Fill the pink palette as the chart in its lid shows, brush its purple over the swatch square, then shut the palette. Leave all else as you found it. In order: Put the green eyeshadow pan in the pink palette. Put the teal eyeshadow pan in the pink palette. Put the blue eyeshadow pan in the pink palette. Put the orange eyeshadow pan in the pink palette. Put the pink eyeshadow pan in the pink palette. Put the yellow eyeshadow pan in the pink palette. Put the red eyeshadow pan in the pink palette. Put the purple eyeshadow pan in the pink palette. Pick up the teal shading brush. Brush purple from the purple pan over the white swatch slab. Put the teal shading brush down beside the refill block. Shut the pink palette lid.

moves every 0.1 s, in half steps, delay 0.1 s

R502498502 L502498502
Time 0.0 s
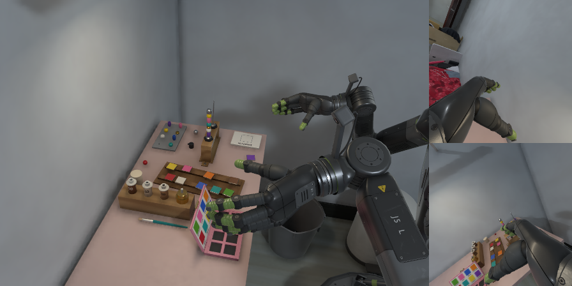C537 R563644477422534447442493581096t515488623i521606624m504606625r487607622l472604602e650696508 L513602357411525538539499592096t515512623i521394624m504394625r487393622l472396602e586623295

B504501502
B515502506
B530504512
R492504504 B544507518
B554509522
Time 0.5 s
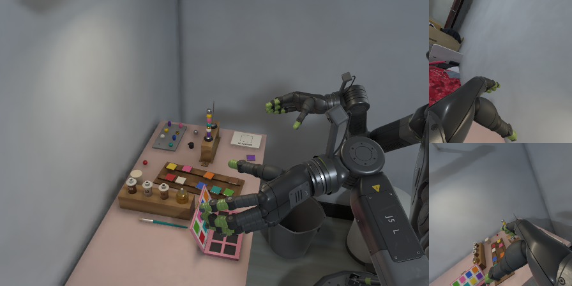C537 R556643477423534446440493580096t515488623i521606624m504606625r487607622l472604602e643695510 L508601355410525536537499593096t515512623i521394624m504394625r487393622l472396602e582623296

B560510524
B560510524
B555509522
B546507519
B534505514
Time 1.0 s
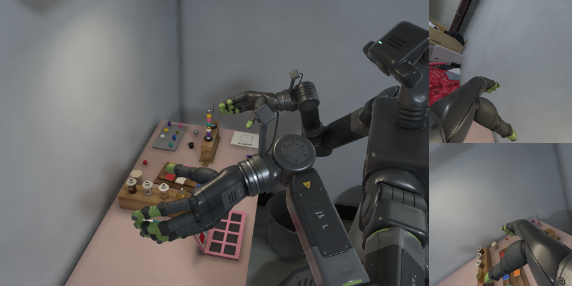C537 R520644477428535440434493575096t515488623i521606624m504606625r487607622l472604602e607696516 L482602352408526529529499596096t515512623i521394624m504394625r487393622l472396602e564624298

B518503508
hold
hold
hold
hold
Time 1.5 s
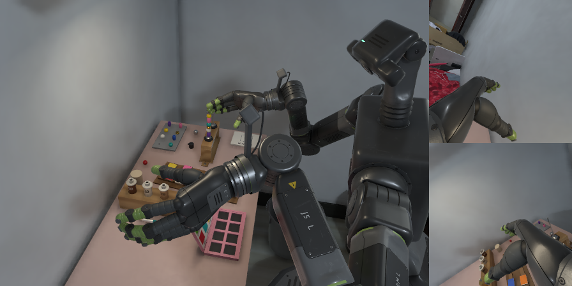C537 R514643475429534438432493573096t515488623i521606624m504606625r487607622l472604602e596696518 L479601350407525527528499596096t515512623i521394624m504394625r487393622l472396602e558624299

hold
hold
hold
hold
hold
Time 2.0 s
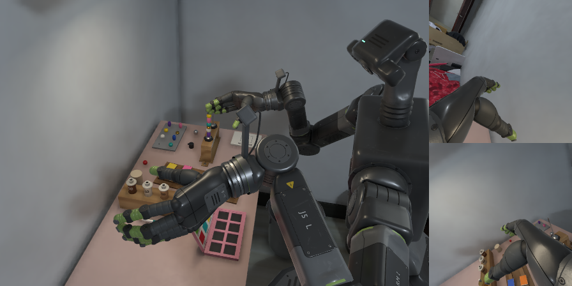C537 R513644476429535438432493573096t515488623i521606624m504606625r487607622l472604602e596696518 L478602351407525527528499596096t515512623i521394624m504394625r487393622l472396602e558623299

Ri499500500m500491500r500498500 L502498502
Ri497500500m500470494r500475500l501490505
Ri495500500m501447474r501445484l504460505
Ri495500500m502449453r502441459l507438483
Rm502470457r502462446l506448457
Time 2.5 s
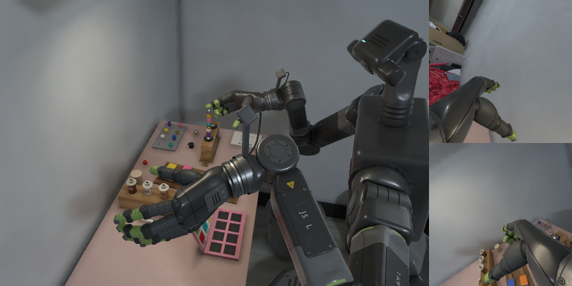C537 R513644476429535438432493573080t515488623i517605624m505562610r488564615l474577610e596696518 L478602351407525527528499596096t515512623i521394624m504394625r487393622l472396602e558623299

Rr501487462l503476456
Rr501499484l500498473
Rr501500496l500500493
Rm500500499l501500498
Rr500500499l501500498
Rl501500498
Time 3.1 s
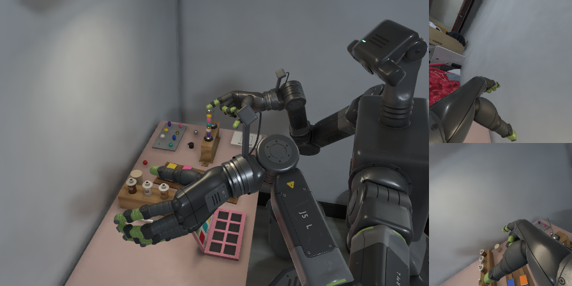C537 R514644476429535438432493573072t515488623i515605624m506544574r490540566l479539561e596696518 L478602351407525527528499596096t515512623i521394624m504394625r487393622l472396602e558623299

Rl500500499
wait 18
R493504493510496500500t500502501i500494502
R484508483525490498500t500507502i500487502
R474514470543480497500t500512501i500484501
R472516461557472495500t500513501i500488500
R474518458569464497500i500491500
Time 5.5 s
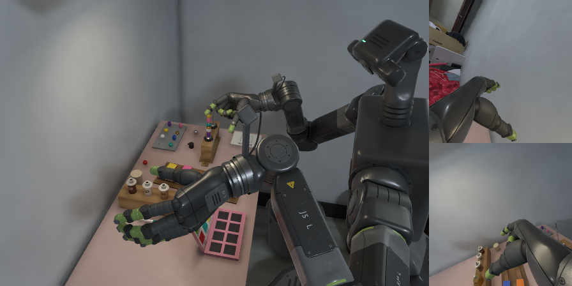C537 R510646472435547440426482565056t515496625i515590626m506544574r490540566l479539560e593693520 L478602351407525527528499596096t515512623i521394624m504394625r487393622l472396602e558623299

R482514461573458499500i500489500
R493506465574452503500i500489500
R507498469570448505500t500502498i500490500
R519494469568446508500t500507499i500495500
R529494470565444510500t500510500
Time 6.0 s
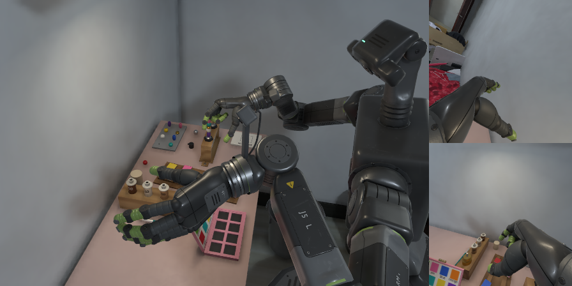C537 R508650464454578457411457517040t515505625i515575626m506544574r490540566l479539560e585678530 L478602351407525527528499596096t515512623i521394624m504394625r487393622l472396602e558623299

R535500469565444514500t500511500
R539506468564444516500t500501500i500498500
R540520466566446516500t500510499i501487498m500500499r500500499l500501498
R535532467568446517500t500501500i500499500m500500501r499500500l500500499
R531552468571450515500t500505500m500500501r500500501
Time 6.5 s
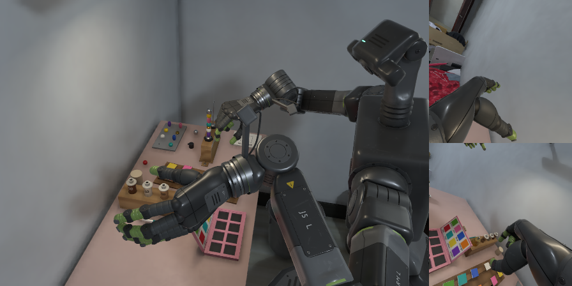C537 R516653457458589484423456454023t515517624i516568625m506543574r490540566l479539559e582664536 L478602351407525527528499596096t515512623i521394624m504394625r487393622l472396602e558623299

R527568472573452515500m500500501r500500501
R520582477573458513500
R514586486569464513500i500501500e476482486
R509576493555474509500e480488487
R508556499540482506500
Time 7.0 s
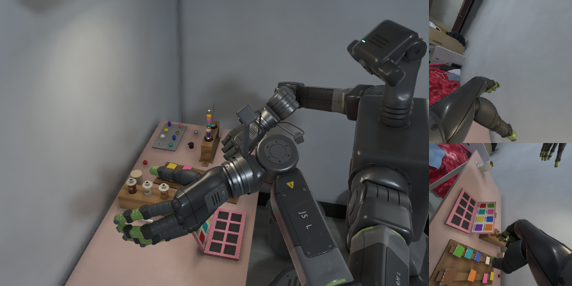C537 R520670452449584519450489414024t515519624i515573626m506543575r490540566l479539559e577658535 L478602351407525527528499596096t515512623i521394624m504394625r487393622l472396602e558623299

R504528501520490503500
R504510501508496501500
hold
hold
R502498502
R502508502
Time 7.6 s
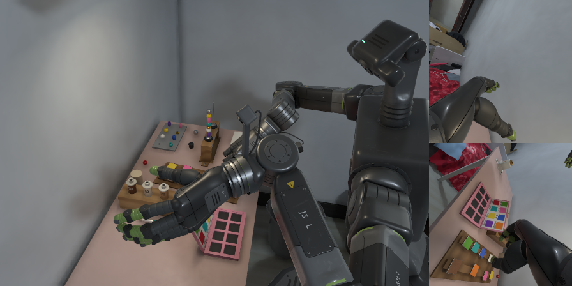C537 R520676452446580527455500411024t515519624i515573626m506543575r490540566l479539559e575657534 L478602351407525527528499596096t515512623i521394624m504394625r487393622l472396602e558623299

R502522500500500500500
R504546501
R504564501
R506574501500498500500
R504568501
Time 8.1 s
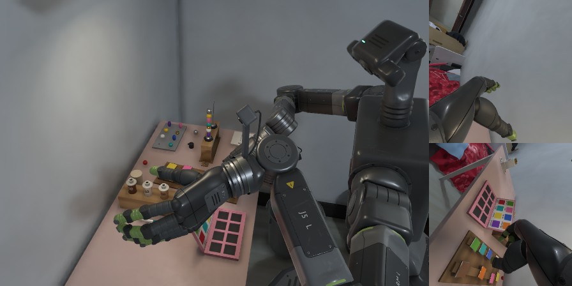C537 R521687452446580527455500411024t515519624i515573626m506543575r490540566l479539559e579664534 L478602351407525527528499596096t515512623i521394624m504394625r487393622l472396602e558623299

R504554501
R502538500
R502520500
hold
hold
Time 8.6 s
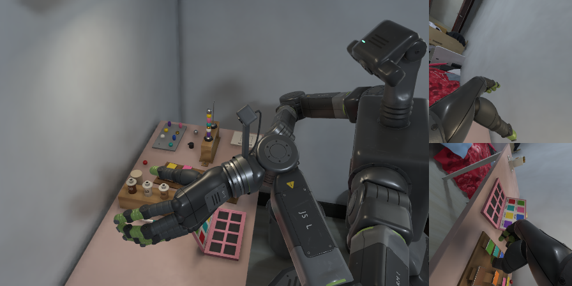C537 R521695452446580527456500410024t515519624i515573626m506543575r490540566l479539559e582669534 L478602351407525527528499596096t515512623i521394624m504394625r487393622l472396602e558623299

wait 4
R504496503
hold
hold
hold
R502510500
R502520500
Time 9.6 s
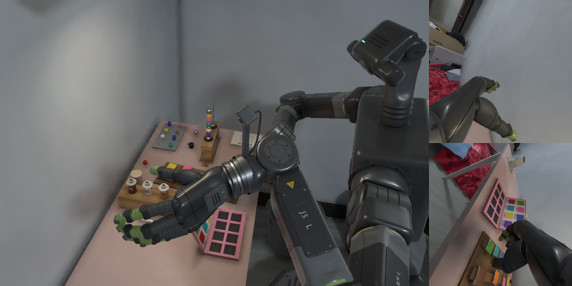C537 R521695452446580527456500410024t515519624i515573626m506543575r490540566l479539559e582669534 L478602351407525527528499596096t515512623i521394624m504394625r487393622l472396602e558623299

R502530500
R502526502
R502518502
hold
hold
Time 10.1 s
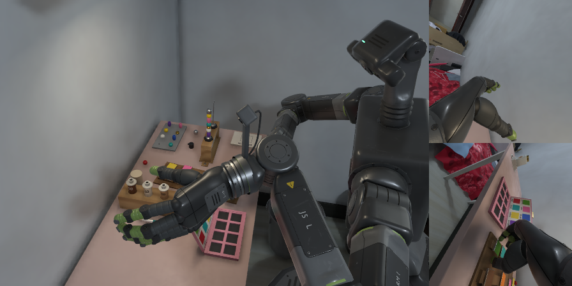C537 R521700452446580527456500410024t515519624i515573626m506543575r490540566l479539559e584672534 L478602351407525527528499596096t515512623i521394624m504394625r487393622l472396602e558623299

R502498500t500503500i500497500
Rt500509500i500495500
Rt500507500i500495500
Ri500494500
Ri500497500
Rt500504499i500495499m500500499r500500499
